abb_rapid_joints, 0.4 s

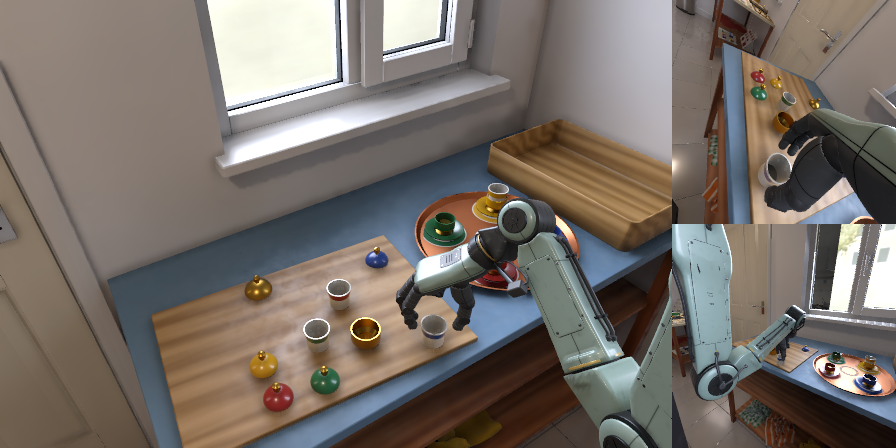R joints 15 -10 130 32 -98 -50, 425 30 831, 0 0 -100, 69 72 0, 63, tips 20 15 149, 30 98 150, 8 97 150, -13 49 79. Torso joints 616. Base. Camera -27 502 1543, 69 -41 -60, -54 -84 -4
MoveAbsJ [14.8,-9.7,129.7,32.2,-98.5,-49.9], vmax, fine, tool0;
g_MoveTo 63.2;
Set_thumb [19.6,15.2,148.9];
Set_index [30.5,97.5,150.2];
Set_middle [8.1,97.5,149.9];
Set_ring [-13.3,48.6,79.4];
Set_torso [616.4];
Set_base [0.0,0.0,0.0];

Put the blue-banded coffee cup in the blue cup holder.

MoveAbsJ [14.8,-10.5,128.3,32.0,-96.5,-51.2], vmax, fine, tool0;
g_MoveTo 61.2;
Set_thumb [19.6,16.2,148.9];
Set_index [30.5,96.5,150.2];
Set_middle [8.2,97.4,149.9];
Set_ring [-13.3,48.5,79.3];
